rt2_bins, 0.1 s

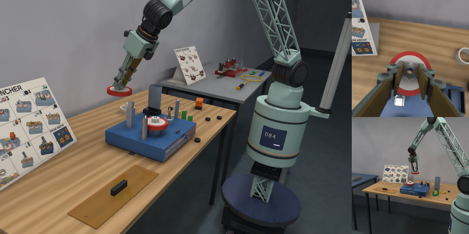R 651 -635 249, 1 -48 -88, -100 0 -1, 32. Base. Camera 1625 93 570, -85 -39 -36, -45 89 9

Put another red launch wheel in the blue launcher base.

0 117 146 131 128 128 129 254 128 128 128
